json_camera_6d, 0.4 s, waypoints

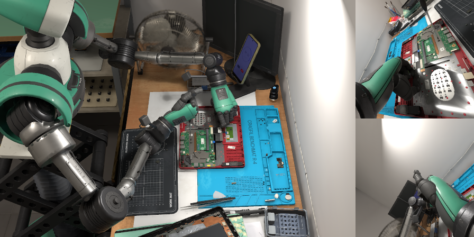R 33 -105 1613, 15 -89 42, 96 2 -30, 0, tips 54 100 77, 23 46 56, 5 45 53, -13 42 46, -29 40 43. L 146 18 1787, 7 74 67, -29 -63 72, 1, tips 18 -35 107, 18 -59 108, 6 -43 74, -10 -40 66, -22 -39 60. Base. Camera 1246, -6 -73 -68
{"right": {"position": [0.033, -0.105, 1.613], "rotation": [-0.258, -0.447, -0.857, 0.955, 0.017, -0.296], "gripper": 0.000, "thumb": [0.054, 0.100, 0.077], "index": [0.023, 0.046, 0.056], "middle": [0.005, 0.045, 0.053], "ring": [-0.013, 0.042, 0.046], "little": [-0.029, 0.040, 0.043]}, "left": {"position": [0.146, 0.018, 1.787], "rotation": [-0.956, 0.239, -0.170, -0.286, -0.630, 0.722], "gripper": 0.001, "thumb": [0.018, -0.035, 0.107], "index": [0.018, -0.059, 0.108], "middle": [0.006, -0.043, 0.074], "ring": [-0.010, -0.040, 0.066], "little": [-0.022, -0.039, 0.060]}, "base": [0.000, 0.000, 0.000]}

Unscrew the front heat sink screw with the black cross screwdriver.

{"right": {"position": [0.034, -0.107, 1.611], "rotation": [-0.257, -0.448, -0.856, 0.955, 0.017, -0.296], "gripper": 0.000, "thumb": [0.055, 0.100, 0.077], "index": [0.023, 0.048, 0.055], "middle": [0.005, 0.047, 0.052], "ring": [-0.013, 0.044, 0.046], "little": [-0.029, 0.042, 0.043]}, "left": {"position": [0.145, 0.022, 1.792], "rotation": [-0.956, 0.236, -0.172, -0.286, -0.638, 0.715], "gripper": 0.001, "thumb": [0.018, -0.035, 0.106], "index": [0.017, -0.060, 0.111], "middle": [0.006, -0.043, 0.074], "ring": [-0.010, -0.040, 0.066], "little": [-0.021, -0.039, 0.060]}, "base": [0.000, 0.000, 0.000]}
